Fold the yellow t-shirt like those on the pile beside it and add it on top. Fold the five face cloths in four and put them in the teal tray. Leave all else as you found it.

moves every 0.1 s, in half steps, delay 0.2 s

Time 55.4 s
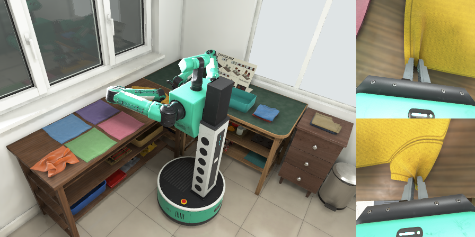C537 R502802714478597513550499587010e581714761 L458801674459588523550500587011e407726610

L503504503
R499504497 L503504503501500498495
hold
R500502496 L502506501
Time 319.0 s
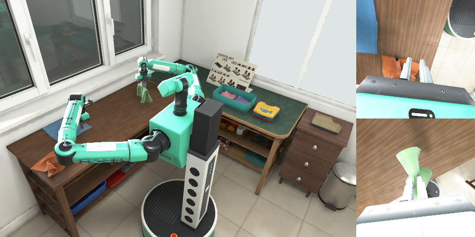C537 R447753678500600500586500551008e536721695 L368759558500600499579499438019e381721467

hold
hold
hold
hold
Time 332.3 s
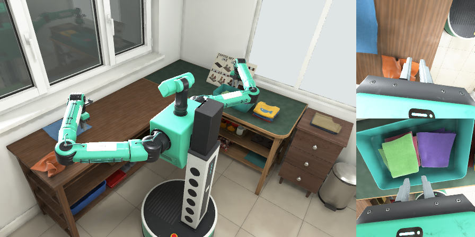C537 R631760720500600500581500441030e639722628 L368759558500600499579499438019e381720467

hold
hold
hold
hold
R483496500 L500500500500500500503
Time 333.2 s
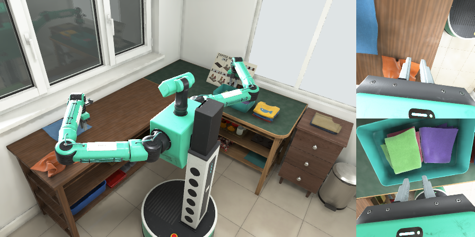C537 R624759720500600499580499441030e638720629 L368759560500600499579499438022e380721469

R407492507502502501500 L500506515501500503504
R406494504502502501500 L500506517
R406494504 L500504517502500501500
R407494502501502503500 L500506515
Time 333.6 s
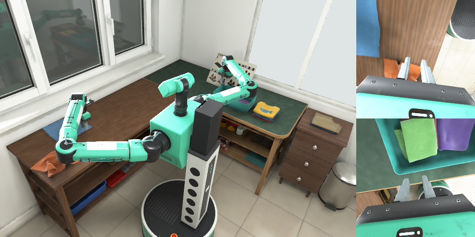C537 R603758722500600501580500440030e635716635 L368761564499600500579501438026e380722472

R406494500501502503503 L500506515502500501503
R407494496e482510540 L499508514
R407496496501500503500 L498508516501500503500
R408498494 L500506517
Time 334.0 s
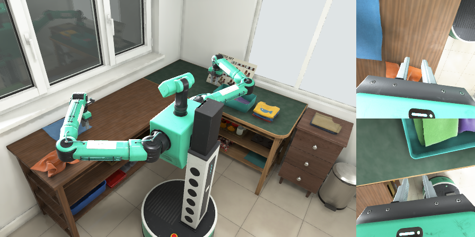C537 R583757723499600501579501439033e632717643 L367763568499600501579501438029e379722475

R409498492 L500506517502500501503
R410496488501502503500 L500506517
R411496486 L500508517
R413498485e466516549 L500508517
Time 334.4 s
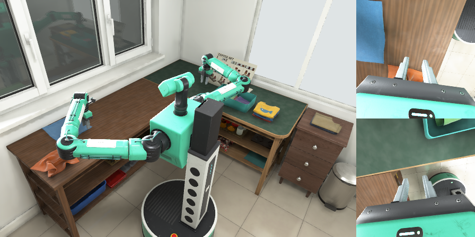C537 R563757722498600502579503439033e626717652 L367764572498600501579502438032e379723479

R413498485e463518550 L500506517501500503500
R412498483e461518549 L500506517
R412500478e459518549 L500508517
R413502476e452520552 L501508520
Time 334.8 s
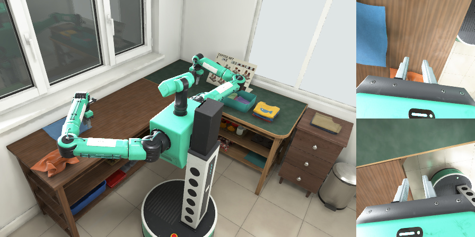C537 R543757719497600502579503438033e619721662 L367766576497600502579503438032e378723482

R413502475 L501508520
R412504472 L499508519
R413506470 L499510519
R411508469 L499508519
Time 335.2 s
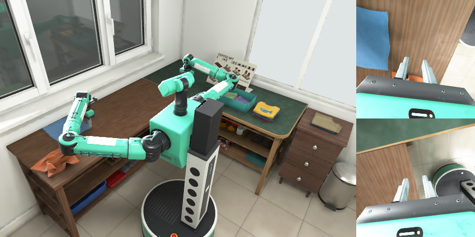C537 R524758714497600502579503438033e608725673 L367768581497600502579503438032e378724487

R412508468 L499508519
R412508466 L501508520
R413508464 L501508520
R413510464 L498506521
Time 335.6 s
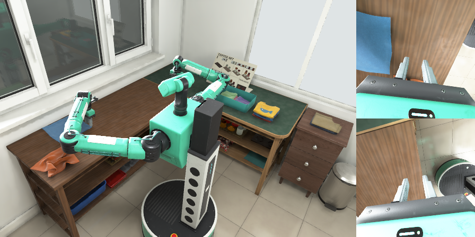C537 R502761706497600502579503438033e593731684 L367771586497600502579503438032e378725492

R413512464 L500508522
R414512462 L499508519
R415512460 L501508520
R415510460e412522521 L499508519
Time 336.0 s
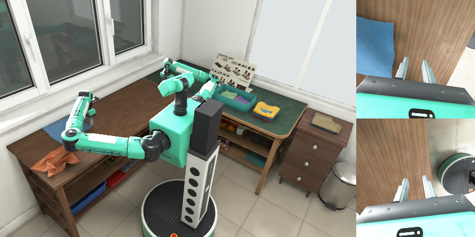C537 R485764700497600502579503438033e576737691 L366773591497600502579503438032e378726497

R417510461e412518517 L499508519
R417510461e413512513 L501508520
R417512459e417502510 L499508519e502500522
R419510460e416494506 L499506519
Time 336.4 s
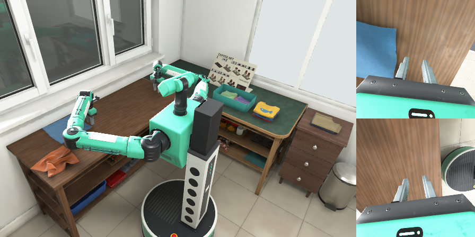C537 R467767692498600502579503438033e557741695 L366775596497600502579503438032e378727501

R420512458e419486503 L500504517
R420514458e421492499 L500508517
R420512458 L501508520
R420514458 L501508520
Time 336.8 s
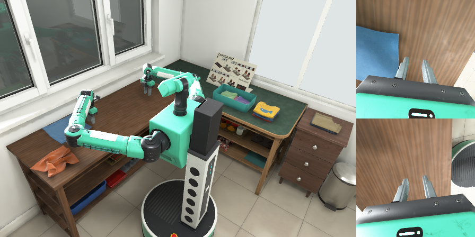C537 R447770682498600502579503438033e539739696 L366777601497600502579503438032e379727506

R421516456 L500506517
R421516454 L500506517
R421516454 L500506517
R421516454 L500508517
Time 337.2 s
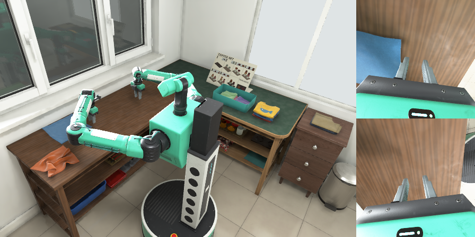C537 R431773674498600502579503438033e521741693 L366779605497600502579503438032e379728510

R422518452 L501508520
R422518452 L502506518
R424518453 L500506517
R430518455 L500506517
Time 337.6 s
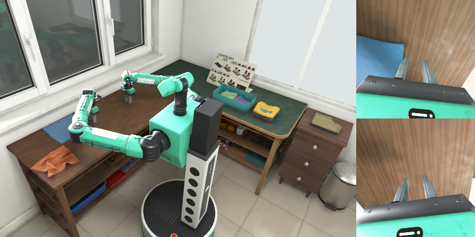C537 R414778664498600502579503438033e503743687 L365781609497600502579503438032e380729515

R437516458 L500506515
R452512468 L502502512
R468506477 L502500507
R485500488
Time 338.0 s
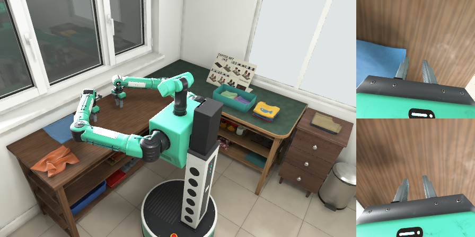C537 R400782656498600502579503438033e490744679 L365782613497600502579503438032e381730519

hold
hold
hold
hold
R502500501 L501498498
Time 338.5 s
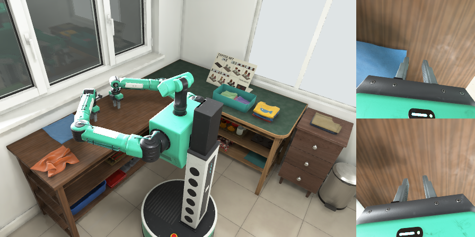C537 R398782654497600502579503438033e488744678 L365782613497600502579504438032e381730519

L499498497
hold
hold
hold
B501503500
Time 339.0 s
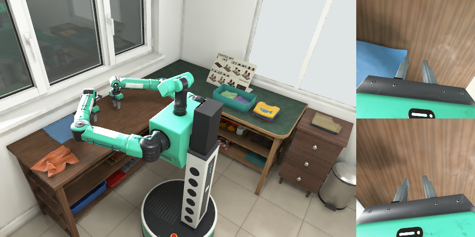C537 R398782654497600502579504438033e488744678 L365782613497600502579504438032e381730519

B503512500
B507525500
B510537500
B513547500
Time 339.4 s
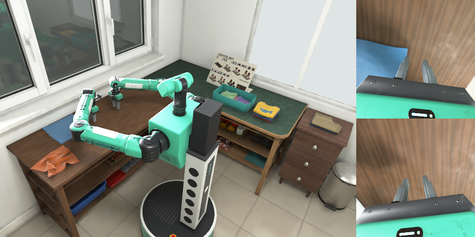C537 R394782651497600502579504438033e484744674 L362782610497600502579504438032e377730515

B514554500
B516558500
B516559501
B515557501
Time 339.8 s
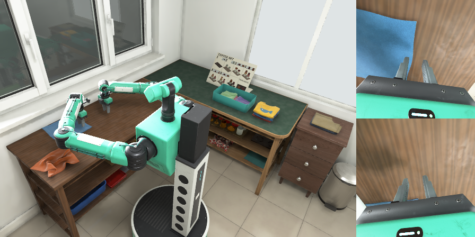C537 R376782635497600502579504438033e467744659 L344782593497600502579504438032e360730499

B514553500
B512545500
B509534501
B506522501
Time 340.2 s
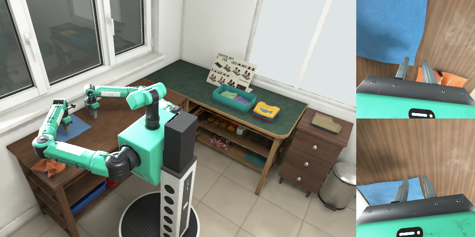C537 R357782617497600502579503439033e449744643 L324783575497600502579504438032e343730483

hold
hold
hold
hold
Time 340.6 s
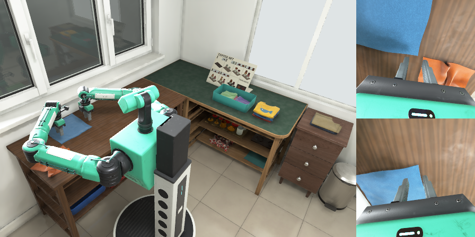C537 R354782615497600502579504439033e445744639 L322782573497600502579504439032e338730479

hold
hold
hold
hold
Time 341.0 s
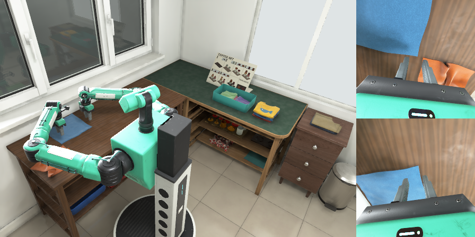C537 R354782615497600502579503439033e445744639 L322782573497600502579504439032e338730479

R500508496 L501508498
R498522493500502500497 L501522496
R497540492 L501540496500502500500
R497552492 L503552497
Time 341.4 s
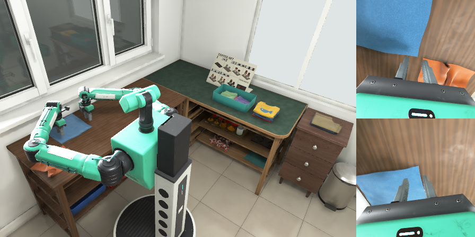C537 R354785614497600502579503438031e445745638 L322785573497600502579504438032e338731479

R500558494 L503556497
R502554494 L503552497
R503540497 L504540495
R503526497 L503526497
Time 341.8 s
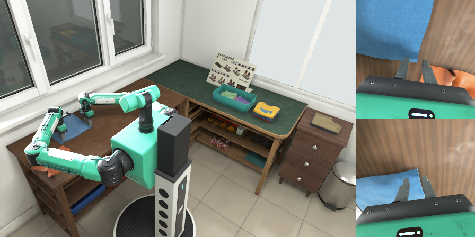C537 R354797613497600502578503438030e445751638 L322797573497600502578503438032e338737479

L501512498
hold
hold
R501498498
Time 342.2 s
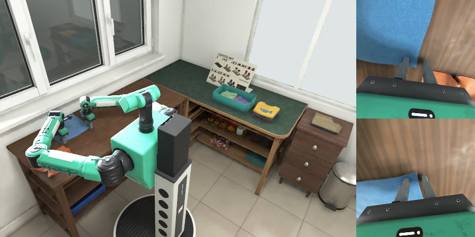C537 R354800613497600502578503438030e446752637 L322800573497600502578504438032e339740479

hold
hold
hold
R499498497
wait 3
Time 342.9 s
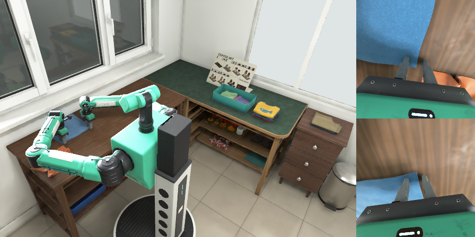C537 R354801613497600502578503438030e445752637 L322800573497600502578504438032e339740479

R503500499 L503500499
R503502499 L503502499
R503504499 L503504499
R501504498 L501504498
R501504498 L501504498
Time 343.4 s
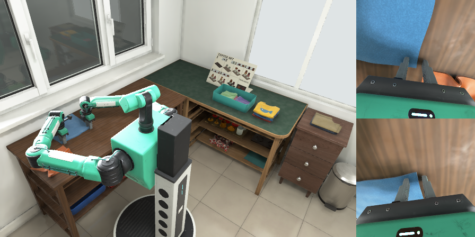C537 R354801613497600502578503438030e445753637 L322801573497600502578504438032e339740479

R503504499 L501504498
R503504499 L501504498
R502504501 L501504498
R500504500 L501504498
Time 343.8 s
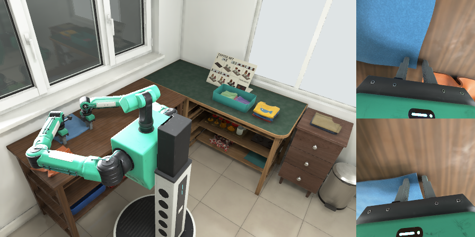C537 R354802613497600502578504438030e445753637 L322802573497600502578504438032e339740479

hold
R500504500500502500497 L501506498500500500495
L498506499
R499504502501500498493 L497504501499500497494
R499504504 L497504501
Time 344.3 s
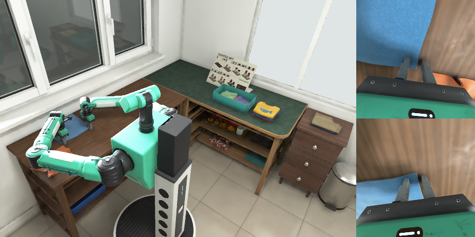C537 R353802613496600502578504437022e445753637 L322802573497600503578504438022e339741479

R497504503500500500496 L497506501500500500496
R497506503 L497506503
R497504503498500499496 L497504503500500500495
R497504503 L495504502
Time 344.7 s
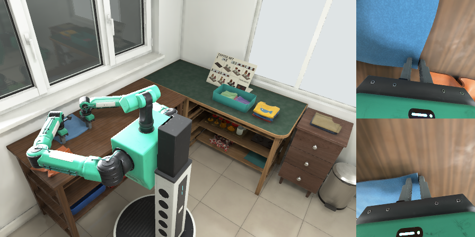C537 R353802613496600503578504438018e445753637 L321802573497600503578504438018e339741479

R499506504501500498495 L495504502500500500496
R499504504 L497506503
R499504504500500500497 L497506503498500499496
R496504505 L497504503
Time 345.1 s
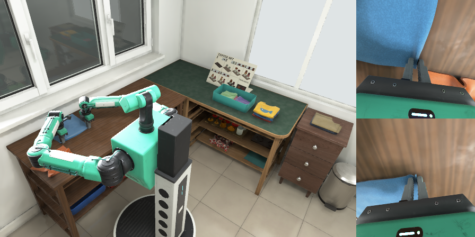C537 R352802614497600502578504438010e444753636 L320802574497600503578504438012e339741480

R499504504500500500495 L497504501500500500500
R499504504 L497506501
L498506499
L498504499
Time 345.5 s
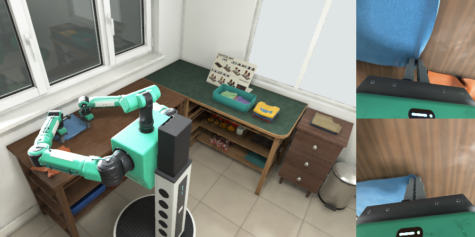C537 R351802614497600502578504438003e444753636 L320802575497600502578504438007e340741481

L501504498
hold
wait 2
R502496501501502498500 L501498498
R502488501 L501492498
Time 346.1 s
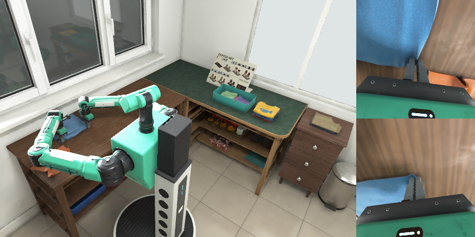C537 R351802615497600502578504438003e444753636 L320802575497600503578504438007e340741481

R502484501 L501488498498502499495
R503484499 L503484499
R504486500 L507486498
R508488501 L509488499
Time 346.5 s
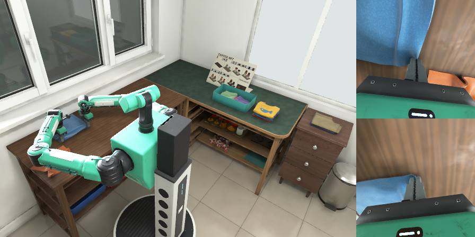C537 R351800615497600502578503437003e443751636 L319800575498600502578503437003e340740482

R514490501 L513490501
R519492501 L518492503
R523494502 L521494502
R523496501501500498500 L521494502
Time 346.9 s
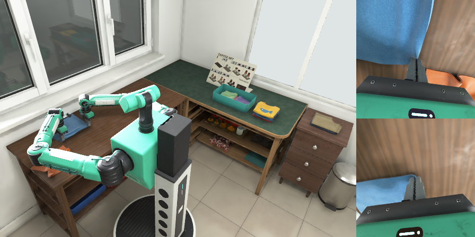C537 R353798615497600502578504437003e445751638 L322798575497600502578503437003e339739481

R515498500 L515496500
hold
hold
hold
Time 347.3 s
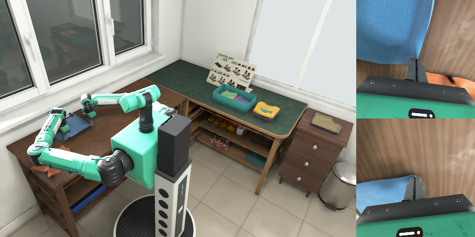C537 R356798616498600503578503437003e447751639 L325797575497600502578503437003e339739481

hold
R510498495 L510498495
R520496493 L520498493
R532496491 L532496489
R542496486 L540494486
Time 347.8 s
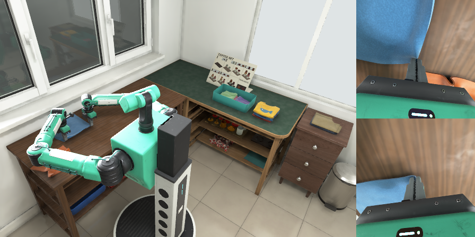C537 R358798615498600503578503437003e449751640 L327798575497600502578503437003e339739480

R548496482497500501500 L546496482e496500483
R549496480 L549496479e495500479
R547496478 L547496478502500501500e495498481
R546496477500498500500 L546498477
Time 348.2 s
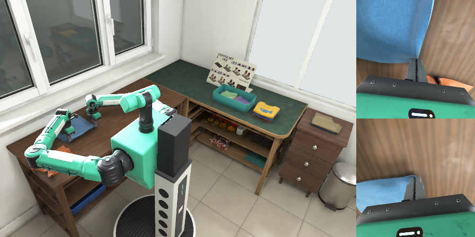C537 R368797612497600502578504437003e456752644 L336797571497600502578503437003e338739476

R544498474 L544498474
R543498472 L543498472
R543498472 L542498469
R542498469 L542498469
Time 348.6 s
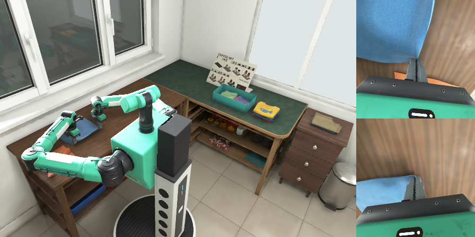C537 R378797606497600502578504438003e462753647 L347797565497600503578504437003e337739471

R542500469 L542498469
R542500469 L542498469
R542498469 L544500470
R542498469 L542500469e498498484
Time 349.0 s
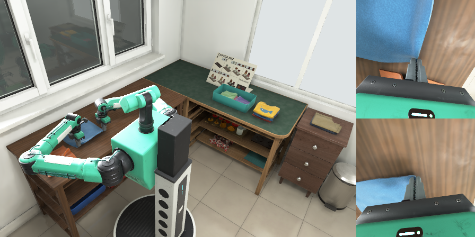C537 R386797600497600502578504438003e467754648 L355797559497600503578504437003e336740466

R543498467 L542498469
R543498467 L543498467
R541498467 L541500467
R541500467 L541498467
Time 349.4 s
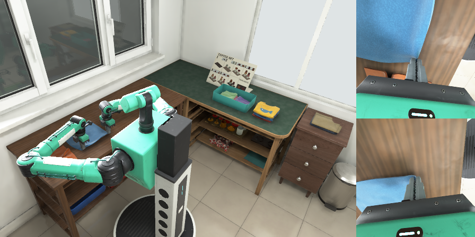C537 R395797593496600502578504438003e470755649 L364797553497600503578504437003e335739463

R538500468 L540498469
R535498471 L535498471
R527498476 L527500476
R517498483 L517500483
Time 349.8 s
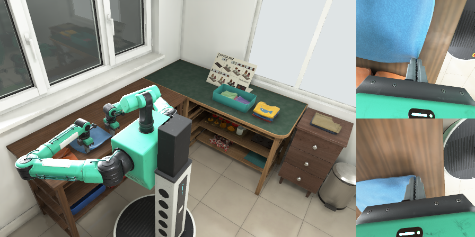C537 R403797587497600502578504438003e472756649 L372797546497600503578504437003e335740459

L509500493
R503498497 L503498497
hold
hold
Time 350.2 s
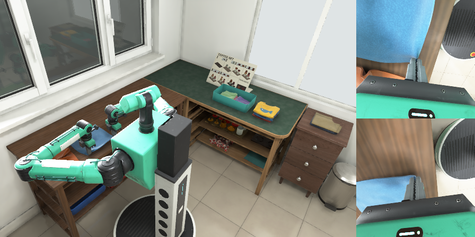C537 R406797585497600502578503438003e472757649 L374797544497600503578504437003e335740458

R497490501 L497490501498498499500
R492480503499500497500 L494478504499498497500
R488468508 L488466508497498497500
R483458511499498497500e486462503 L482456512497498497500e498472510
R480452514498498495500e486446508 L479452515497498497500
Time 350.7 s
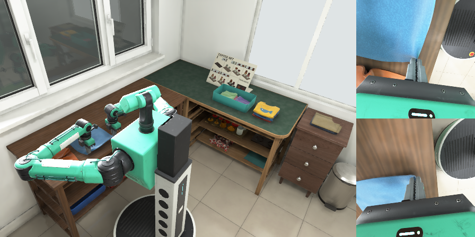C537 R404794585498600501578502438003e470755649 L373794545498600502578502438003e335738459

R476450516498500495500e482454502 L476452516497498497500
R472452521497500497500e487462501 L473452519497500497500
R470454522497500497500e487450501 L470454522497500497500
R469460524495500496500e487458499 L469460524496500494500
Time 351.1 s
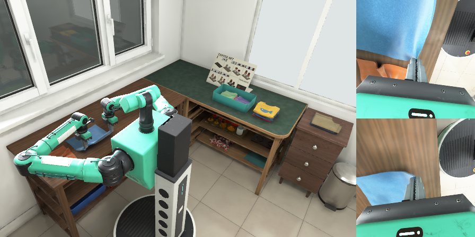C537 R399783590501600499579499438003e467744650 L367783549501600499579498439003e335732462

R466468525496500494500 L466468525496500494500
R463476528494500493500 L462476530496500494500
R458480531494500493500e476478491 L460480531494500493500
R457484533495500491500 L457486533495500491500
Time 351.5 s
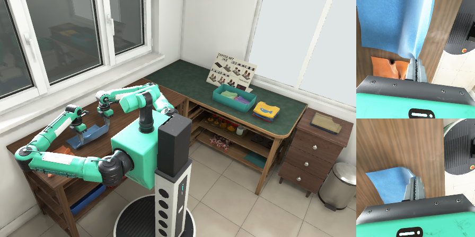C537 R392776595505600496579494438003e464738650 L360776555505600496579493439003e336729467

R457488533495500491500e474474490 L457490533495500491500
R457500533493500491500 L458500531493500491500
R457504533492500493500 L457506533492500493500
R460514531493500491500e467490485 L460512531492500493500
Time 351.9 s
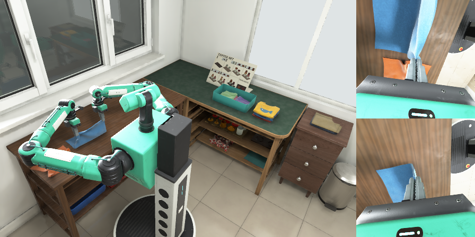C537 R382774602512599492578486439003e458733647 L351774562512599491578485439003e337729475

R460518530493500491500e466484482 L460518530493500491500
R460520530495500491500e462498481 L461522528495500491500
R463526528495500491500e461510478 L463528528495500491500
R466532527495500491500 L463534528494500493500
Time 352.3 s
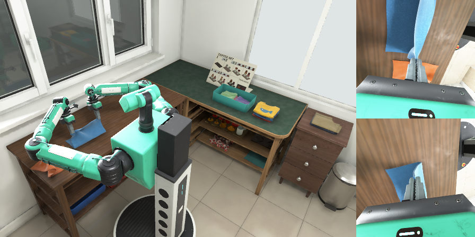C537 R373777609519597485577476440003e451731644 L342777569519597485577476440003e340731485

R466536525494500493500 L466538525494500493500
R476544516494500493500 L478544517494500493500
R486546508494500493500 L488548508494500493500
R497548503496500494500 L495548502496500494500
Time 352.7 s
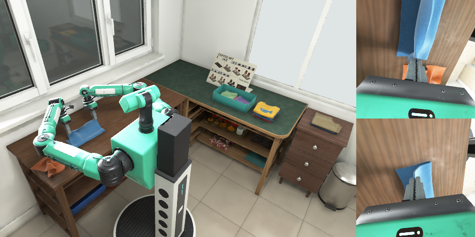C537 R365787616525595480575468442003e444735639 L334786576526595480575468442003e345735496

R500544500498500495500 L501544498495500496500e515520527
R503536499497500497500 L503536497497500497500
R501522496 L501522496
R503512497 L501512496
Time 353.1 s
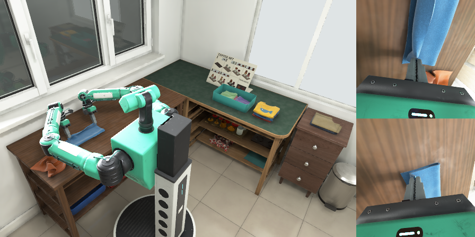C537 R364796616529593478573464443003e442740637 L333795577529593477573463443003e348740500

R501502496501500498500 L503502499498500499500
L503498499
hold
hold
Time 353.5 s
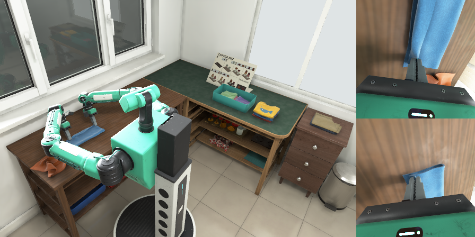C537 R364798616529593477573463443003e441741637 L333798577530593476573462443003e348741501

hold
L501498496
hold
L501498496
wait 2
